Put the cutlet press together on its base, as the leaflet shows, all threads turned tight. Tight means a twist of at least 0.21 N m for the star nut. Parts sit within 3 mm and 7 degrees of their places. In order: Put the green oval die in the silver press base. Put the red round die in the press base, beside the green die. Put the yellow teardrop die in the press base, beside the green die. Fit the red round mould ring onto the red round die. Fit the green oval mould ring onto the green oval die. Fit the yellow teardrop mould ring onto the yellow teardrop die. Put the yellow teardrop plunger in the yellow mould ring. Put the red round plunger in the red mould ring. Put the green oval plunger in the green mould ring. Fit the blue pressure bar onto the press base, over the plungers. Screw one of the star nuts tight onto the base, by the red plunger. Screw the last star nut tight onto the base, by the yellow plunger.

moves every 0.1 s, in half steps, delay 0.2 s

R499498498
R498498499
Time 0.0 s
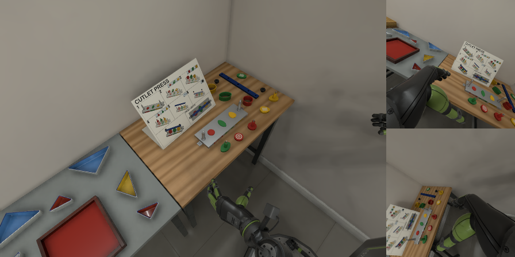C555 R638631344416542533550539577096t515488623i521606624m504606625r487607622l472604602e726646306 L518651303521554582597496478096t515512623i521394624m504394625r487393622l472396602e484660210

R493500496497498503500 L499498498
R483504492490494509500
R474506488484490517500
R464506483477488523500
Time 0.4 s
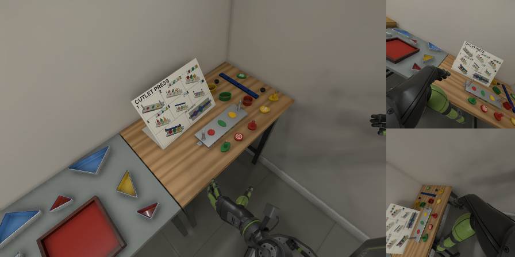C555 R637631343415542532549541577096t515488623i521606624m504606625r487607622l472604602e726645305 L518651303521554582597496478096t515512623i521394624m504394625r487393622l472396602e484660211

R456504475471484529500
R452500468464482537500
R446496461456482543500
R445488457444480546500
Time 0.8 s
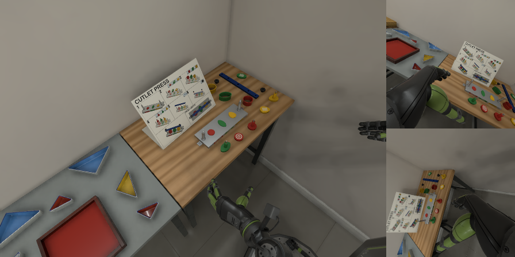C555 R628631338405528516530564571096t515488623i521606624m504606625r487607622l472604602e726647307 L518651303521554582597496478096t515512623i521394624m504394625r487393622l472396602e484659210

R446476455435480551500
R450460454426480555500
R458448460416482558500
R467434472406484559500e492528515
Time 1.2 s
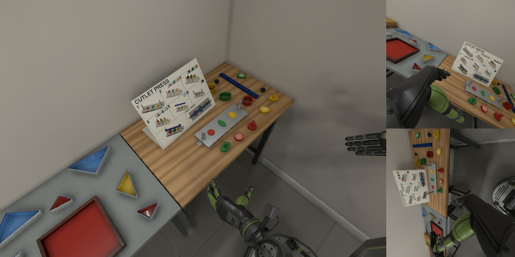C555 R616626329400493497492593537096t515488623i521606624m504606625r487607622l472604602e724651310 L518651303521554582597496478096t515512623i521394624m504394625r487393622l472396602e484659210

R478424487397484557500e488528518 Le498498499
R488420508387484558500e487530520
R497422534380486555500e487532520
R506430561373486551500e483534521
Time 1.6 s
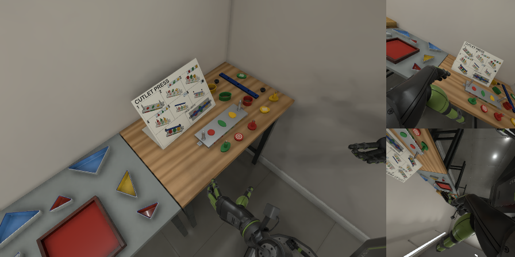C555 R611610325413451508451580466096t515488623i521606624m504606625r487607622l472604602e723656312 L518651303521554582597496478096t515512623i521394624m504394625r487393622l472396602e484659210

R513444586369484550500e482534519
R512468606366484547500
R511496623364486541500
R506526629364486539500
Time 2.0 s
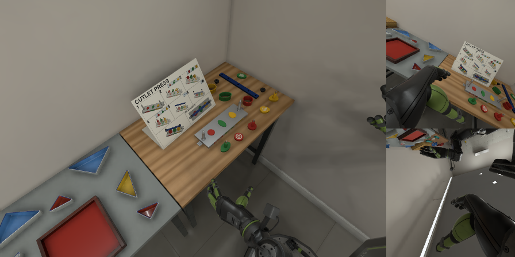C555 R613597342432449553441496420096t515488623i521606624m504606625r487607622l472604602e720662316 L518651303521554582597496478096t515512623i521394624m504394625r487393622l472396602e484660211

R501558624365488537500
R494586616366490532500
R488606599371492527500e483526513
R482622578376494524500e479528514
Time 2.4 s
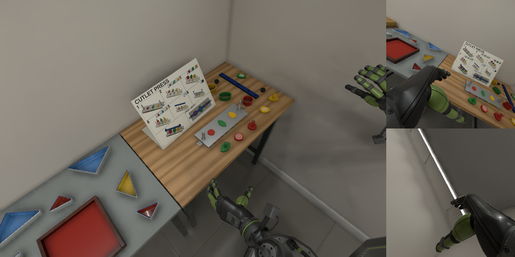C555 R614609371433499575462414465096t515488623i521606624m504606625r487607622l472604602e716669320 L518651303521554582597496478096t515512623i521394624m504394625r487393622l472396602e484660211

R478632556384494517500e480526512
R476632534392496513500e480518512
R476628513399498509500
R478618496408500504500
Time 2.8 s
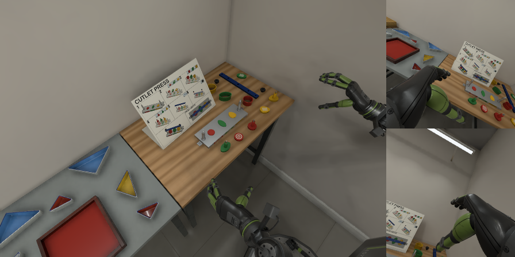C555 R611635384427542553477411539096t515488623i521606624m504606625r487607622l472604602e712674322 L518651303521554582597496478096t515512623i521394624m504394625r487393622l472396602e484660211

R481606482419500501500
R483592476429500499500
R488576470441500497500
R490558472453500496500
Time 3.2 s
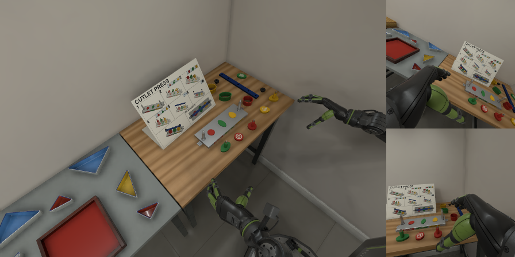C555 R605663383423562514481457588096t515488623i521606624m504606625r487607622l472604602e709678324 L518651303521554582597496478096t515512623i521394624m504394625r487393622l472396602e484660211

R493544475464500495500
R497528480474500497500
R499514488485500498500
R500504494
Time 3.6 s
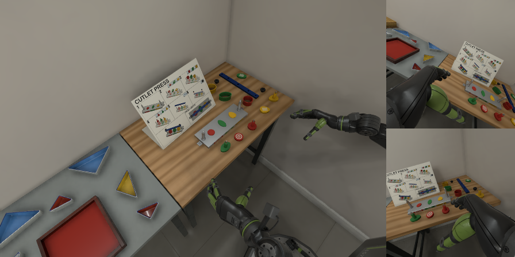C555 R603678376424564488481496598096t515488623i521606624m504606625r487607622l472604602e707680325 L518651303521554582597496478096t515512623i521394624m504394625r487393622l472396602e484660211

hold
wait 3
R501496498
R501494496
hold
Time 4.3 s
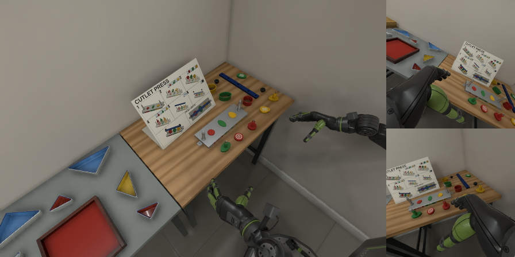C555 R603679375425564485481500598096t515488623i521606624m504606625r487607622l472604602e706680325 L518651303521554582597496478096t515512623i521394624m504394625r487393622l472396602e484660211

hold
hold
R501494498 L499496498
R501484498e500484500 L499484498e499484498
R501468498e500466500 L501466498e499466498
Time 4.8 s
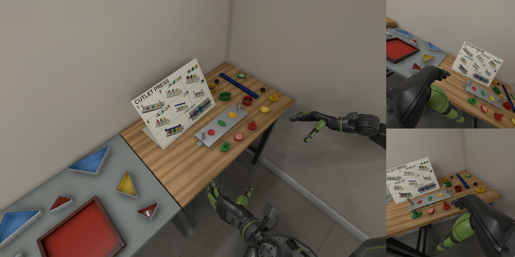C555 R603679374425564485481500598096t515488623i521606624m504606625r487607622l472604602e706680325 L518651303521554582597496478096t515512623i521394624m504394625r487393622l472396602e484660211

R499452498e499456502 L501452498e501456502
R499448498e497458503 L501448498e499456504
R501452498e497460503 L501452498e501458502
R501458498e498462501 L501458498e500462500
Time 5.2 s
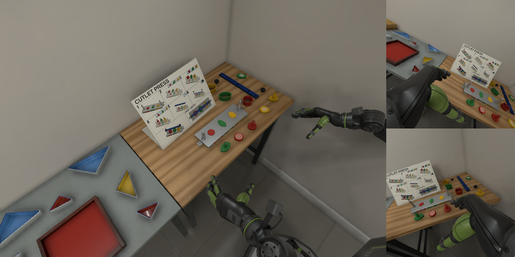C555 R603671374425564486481500598096t515488623i521606624m504606625r487607622l472604602e706674326 L518644303521554582597496478096t515512623i521394624m504394625r487393622l472396602e484654211

R501460498e500460500 L501460496e500462500
R499460498500500500500e500460500 L501460498e500462500
R501462498e500460500 L501464498e499462498
R501472498e503466497 L501474498e500468494
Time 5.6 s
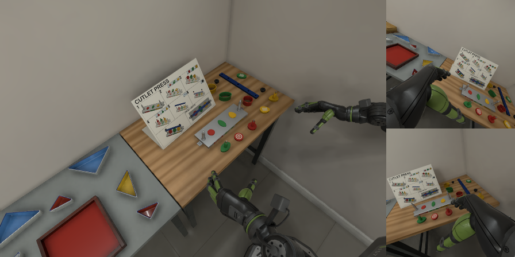C555 R603663374425564485481500598096t515488623i521606624m504606625r487607622l472604602e706666326 L518635303521554582597496478096t515512623i521394624m504394625r487393622l472396602e484645211

Re501478498 Le502484493
L499496498
hold
hold
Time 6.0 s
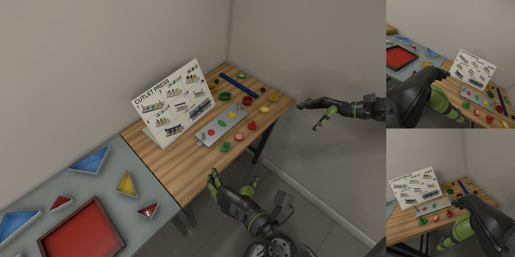C555 R603657374425564485481500598096t515488623i521606624m504606625r487607622l472604602e707658325 L518630303521554581597496478096t515512623i521394624m504394625r487393622l472396602e484638210

hold
B501500501
B505497506
B513493516
B522489528
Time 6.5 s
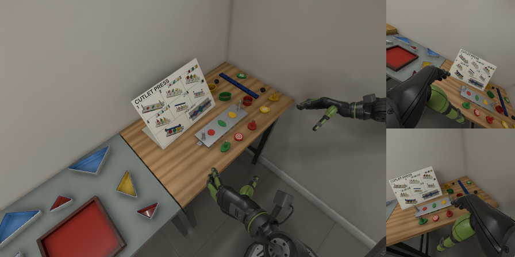C555 R603658374425564485481500598096t515488623i521606624m504606625r487607622l472604602e707658325 L518630303521554582597496478096t515512623i521394624m504394625r487393622l472396602e484638210

B530486538
B538482547
B545479555
B551477562
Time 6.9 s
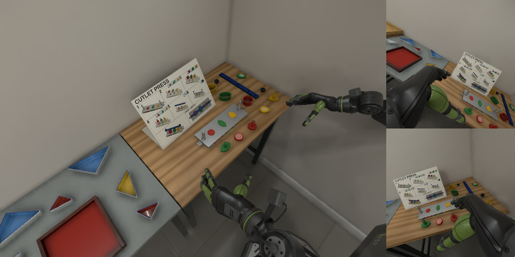C555 R591657382426564480473500596096t515488623i521606624m504606625r487607622l472604602e698658342 L512630304515554583599496485096t515512623i521394624m504394625r487393622l472396602e485638210

B555476567
B557475570
B558475571
B559475572
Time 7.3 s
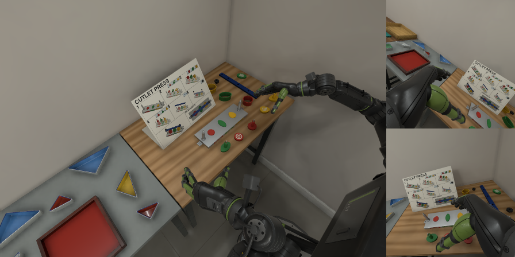C555 R560658399431564466456500590096t515488623i521606624m504606625r487607622l472604602e673658379 L496630308499554584600496504096t515512623i521394624m504394625r487393622l472396602e487638210

B557475571
B554476567
B550478561
B545480555
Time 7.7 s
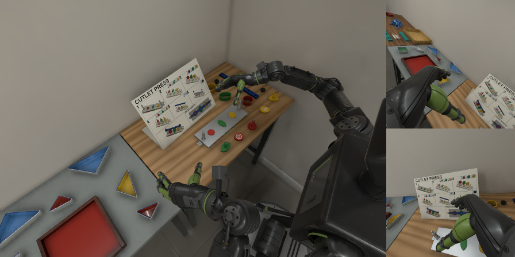C555 R519658411440564452437500578096t515488623i521606624m504606625r487607622l472604602e634659415 L477630308481554582597496525096t515512623i521394624m504394625r487393622l472396602e490638210

B538482547
B531485539
B522489528
B514493518
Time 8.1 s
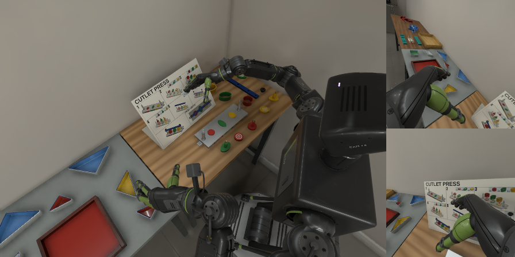C555 R487658413449564442425500566096t515488623i521606624m504606625r487607622l472604602e599658437 L462630305467554578591496541096t515512623i521394624m504394625r487393622l472396602e493638210

hold
hold
hold
L501498498
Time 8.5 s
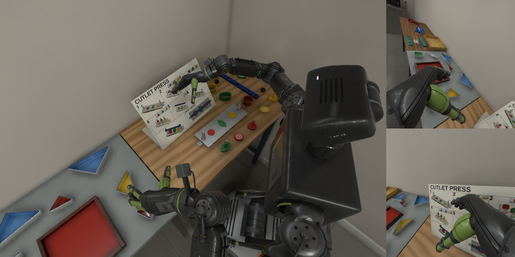C555 R475658413453564439421500562096t515488623i521606624m504606625r487607622l472604602e586658443 L457630303463554575588496547096t515512623i521394624m504394625r487393622l472396602e493638210

hold
hold
hold
hold
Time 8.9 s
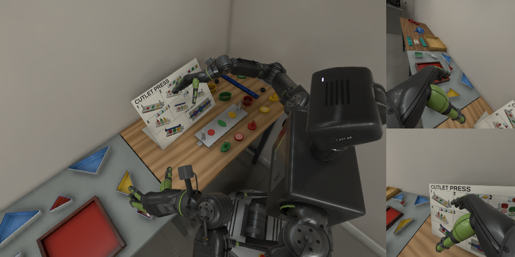C555 R476657412453564440421500562096t515488623i521606624m504606625r487607622l472604602e587658443 L458630302463554576588496547096t515512623i521394624m504394625r487393622l472396602e493638211

hold
hold
hold
Ri499500500m500493500r500499500
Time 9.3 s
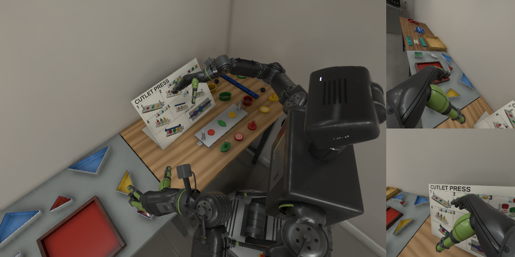C555 R476658412453564440421500562096t515488623i521606624m504606625r487607622l472604602e586658443 L458630303463554576588496547096t515512623i521394624m504394625r487393622l472396602e493638211

Ri497500500m500467494r500480501l501492504
Ri495500500m501444473r501448487l503463506
Ri495500500m502448457r502437457l507439486
Rm501471460r502457447l506445457
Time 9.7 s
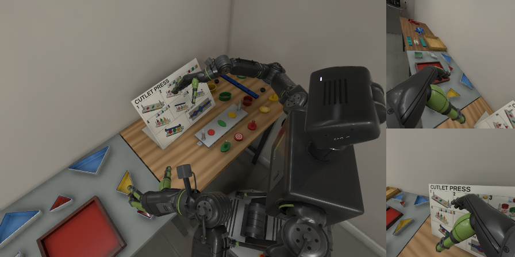C555 R476658412453564440421500562096t515488623i520606624m504595625r487602622l472603603e586658443 L458630303463554576588496547096t515512623i521394624m504394625r487393622l472396602e493638211

Rr502485460l504473453
Rm501497491r501498486l501496471
Rm501500494r500500498l500501493
Rr500500497l501500497
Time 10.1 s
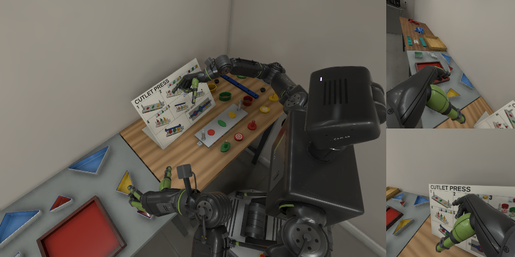C555 R476658412453564440421500562072t515488623i515605624m506544580r490540572l479538570e586658443 L458630303463554576588496547096t515512623i521394624m504394625r487393622l472396602e493638211

Rl500500498
Rr500500498
Rr500500499
Re493512496
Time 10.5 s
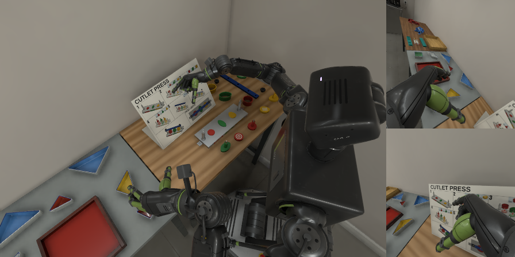C555 R476658412453564440421500562072t515488623i515605624m507544574r490540568l479539561e586658443 L458630303463554576588496547096t515512623i521394624m504394625r487393622l472396602e493638211

Re482532488
Re479546483
Re473550478
R502496499e470552475
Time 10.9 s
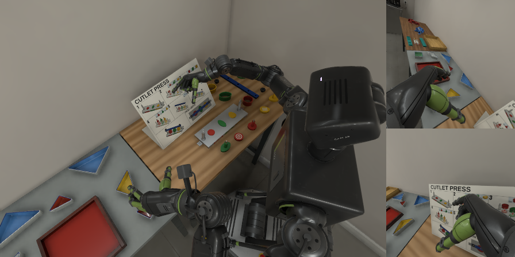C555 R476658412453564440421500562072t515488623i515605624m507544574r490540566l479539560e585662442 L458630303463554576588496547096t515512623i521394624m504394625r487393622l472396602e493638211

Re471542477
R502498499
hold
hold
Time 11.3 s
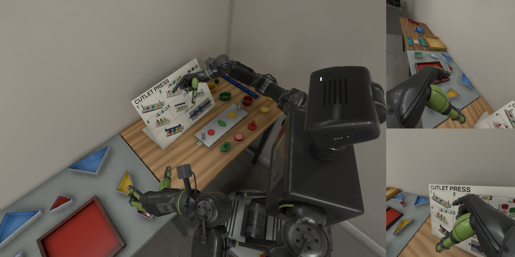C555 R476658412453564439421501562072t515488623i515605624m507544574r490540566l479539560e579672437 L458630303463554576588496547096t515512623i521394624m504394625r487393622l472396602e493638211

hold
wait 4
R519500516502510499500t500508502i500486502
R539502535504518499500t500512502i500483502
R555508551505526496500t500511501i500485501
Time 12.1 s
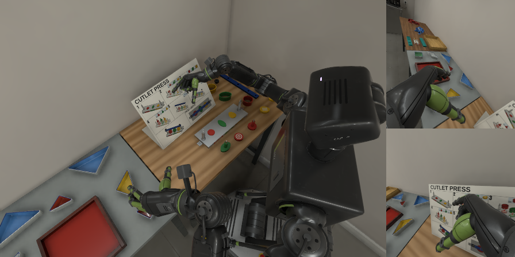C555 R476658413453564440422500562071t515488623i515605624m507544574r490540566l479539560e579672437 L458630303463554576588496547096t515512623i521394624m504394625r487393622l472396602e493638211

R564514561505532495500t500511500i500489500
R567518565504534493500t500509500i500496500e574498496
R568520566504534493500t500510500i500496500e562512485
R566524567504536493500i500492500r500501499l500500499
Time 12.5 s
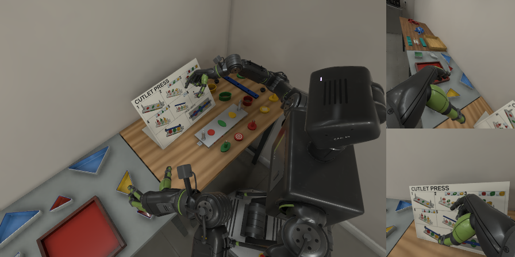C555 R488660425443568454437500578047t515502625i515585626m507544574r490540566l479539560e593670438 L458630303463554576588496547096t515512623i521394624m504394625r487393622l472396602e493638211

R566526567504536493500t500501500i500498500l501500500
R566528567504536493500t500500499i500498500
R568528568502536493500t500501500i500503500l500500501
R568530566502534493500r500500501
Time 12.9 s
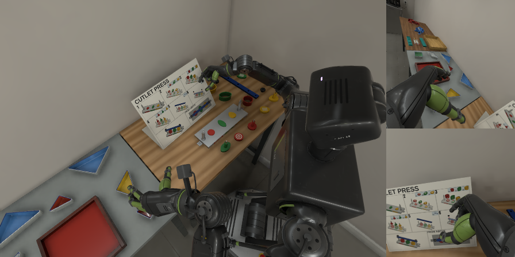C555 R501665439437572470456500590037t515510625i515580626m507544574r490540566l479539559e605674434 L458630303463554576588496547096t515512623i521394624m504394625r487393622l472396602e493638211

R566532569502536491500
R565534569502536491500t500501500
R564534568500536492500e525514479
R564534568500536492500
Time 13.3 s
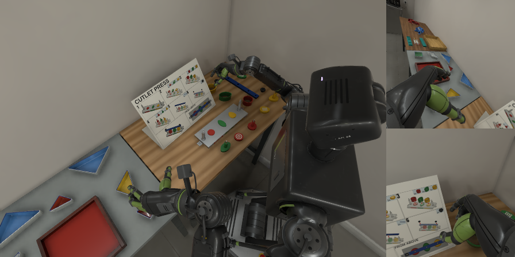C555 R517673457436576490485500599037t515511625i515583626m507544574r490541566l478539560e613681427 L458630303463554576588496547096t515512623i521394624m504394625r487393622l472396602e493638211

R564534568500534492500
R564534568500534492500
R564536568500536492500
R562536568498536492500e511500493
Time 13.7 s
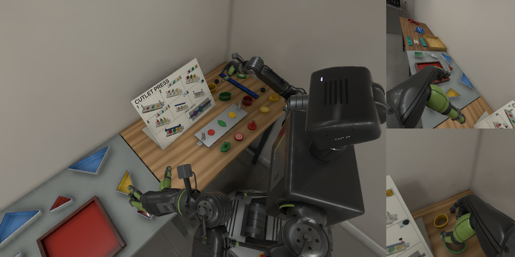C555 R532681472440580506511500599037t515511625i515583626m507544574r490541566l478539560e617684422 L458630303463554576588496547096t515512623i521394624m504394625r487393622l472396602e493638211

R562536566498534492500
R562536566498534492500
R560538567496534493500
R560538569496534493500e496494507
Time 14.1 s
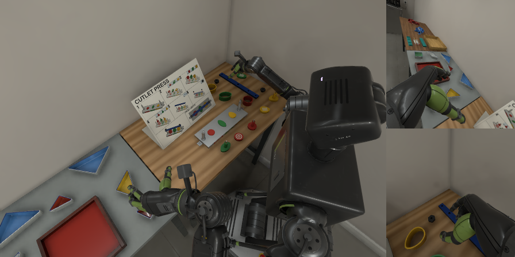C555 R544688486447583518533500594037t515511625i515583626m507544574r490541566l478539560e620686420 L458630303463554576588496547096t515512623i521394624m504394625r487393622l472396602e493638211

R560538569498534492500e495492512
R559542565496534493500e489494511
R556546559496532495500e485496512
R539542543499524496500
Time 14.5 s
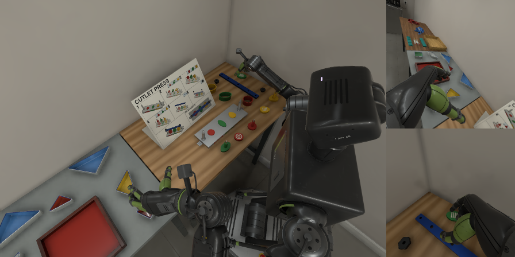C555 R560699503460587529559500581037t515511625i515583626m507544574r490541566l478539560e619685421 L458630303463554576588496547096t515512623i521394624m504394625r487393622l472396602e493638211

R521536523499512498500
R508518508500506500500
R504504499500502500500
hold
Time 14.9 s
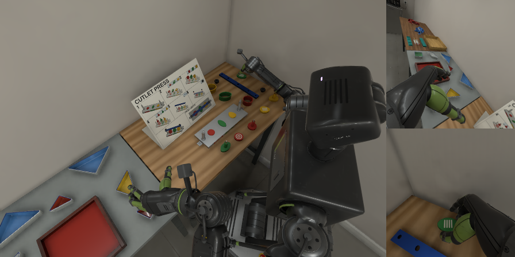C555 R568708511466588533570500571037t515511625i515583626m507544574r490541566l478539560e616685422 L458630303463554575588496547096t515512623i521394624m504394625r487393622l472396602e493638211

hold
R499496498
hold
hold
R499496498
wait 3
R499500498
R501504496
R503508495
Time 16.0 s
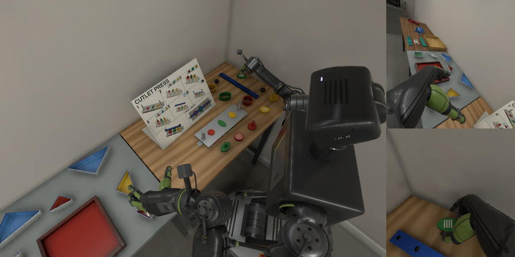C555 R568708511466588533570500571037t515511625i515583626m507544574r490541566l478539560e616685422 L458630303463554576588496547096t515512623i521394624m504394625r487393622l472396602e493638211

R505508495
R505508495500502500500
R503506495
R503508495
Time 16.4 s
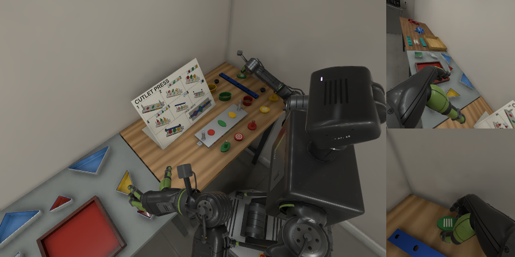C555 R568710511466588533570500571037t515511625i515583626m507544574r490541566l478539560e616686421 L458630303463554576588496547096t515512623i521394624m504394625r487393622l472396602e493638211

R503508495
R503508497
R500508500
R496508501
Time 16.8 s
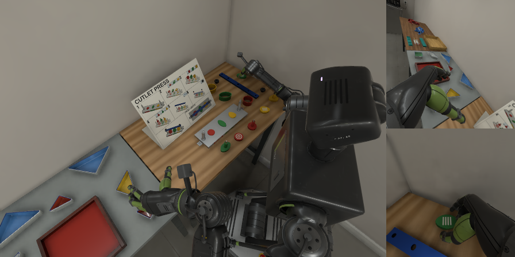C555 R569712510467588533571500571037t515511625i515583626m507544574r490541566l478539560e616687420 L458630303463554576588496547096t515512623i521394624m504394625r487393622l472396602e493638211

R496506501
R498508501
R500508500
R499508498
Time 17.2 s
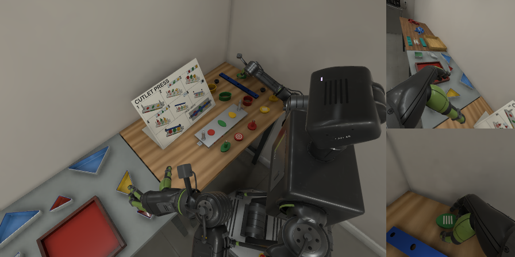C555 R568715511467588533571500571037t515511625i515583626m507544574r490541566l478539560e615688420 L458630303463554576588496547096t515512623i521394624m504394625r487393622l472396602e493638211

R499508498
R501506498
R501496498
hold
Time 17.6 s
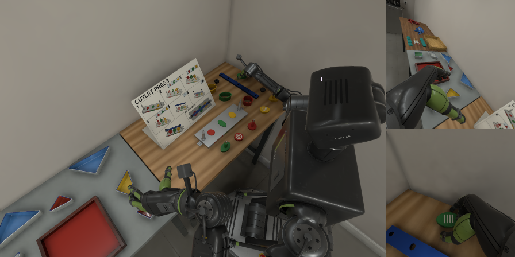C555 R568717511467588533571500571037t515511625i515583626m507544574r490541566l478539560e615688420 L458630303463554576588496547096t515512623i521394624m504394625r487393622l472396602e493638211

hold
hold
hold
hold
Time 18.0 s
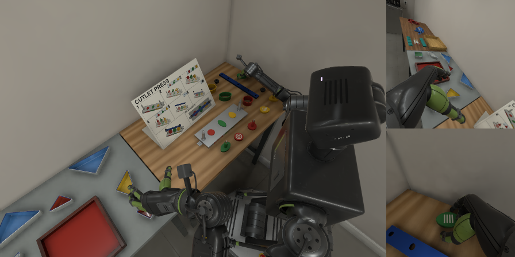C555 R568717511467588533571500571037t515511625i515583626m507544574r490541566l478539560e615688419 L458630303463554576588496547096t515512623i521394624m504394625r487393622l472396602e493638211

R501498498t500504500i500496500
R503498497
Ri500496500
R501496498t500504500i500495500
Ri500495500
Rt500504500i500494500
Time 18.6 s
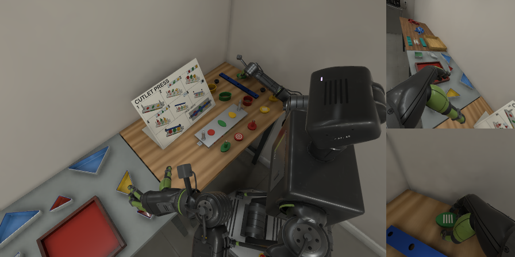C555 R568717511467588533571500571031t516515625i515579626m507544574r490541566l478539560e615689419 L458630303463554576588496547096t515512623i521394624m504394625r487393622l472396602e493638211

Rt500504500i500494500
Rt500504500i500494500
Rt500501500i500498500
Rt500506499i501494499r500500499l501500499
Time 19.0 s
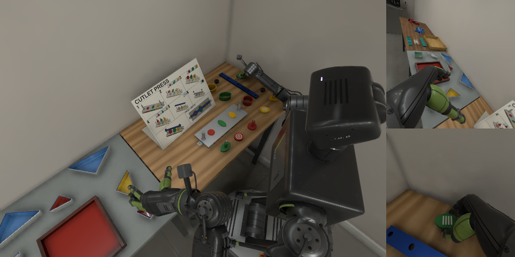C555 R568717511467588533571500571025t516518625i515573626m507544574r490541566l478539560e615689419 L458630303463554576588496547096t515512623i521394624m504394625r487393622l472396602e493638211

Rt500511498i501489497m500500497r500500497l501500497
Rt500514497i501487496
R499492498i501487497m500500497r500500497l501500497
R498470494500498500500t501514497i502486497m500500497r500500497l501500497
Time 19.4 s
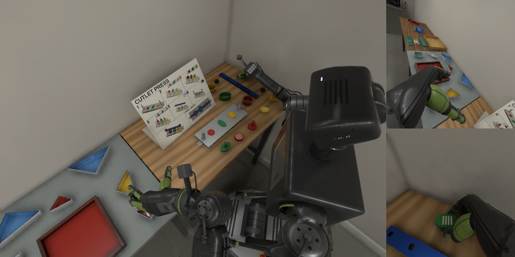C555 R568717511467588533571500571023t516519625i515571626m507544573r490541565l479539559e615689419 L458630303463554576588496547096t515512623i521394624m504394625r487393622l472396602e493638211

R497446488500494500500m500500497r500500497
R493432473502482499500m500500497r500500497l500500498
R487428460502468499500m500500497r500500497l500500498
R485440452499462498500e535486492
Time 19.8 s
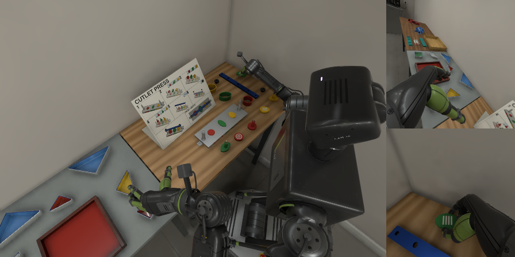C555 R567709509465588532568500573022t515520624i515571625m507544569r490540561l480539555e616687420 L458630303463554575588496547096t515512623i521394624m504394625r487393622l472396602e493638211

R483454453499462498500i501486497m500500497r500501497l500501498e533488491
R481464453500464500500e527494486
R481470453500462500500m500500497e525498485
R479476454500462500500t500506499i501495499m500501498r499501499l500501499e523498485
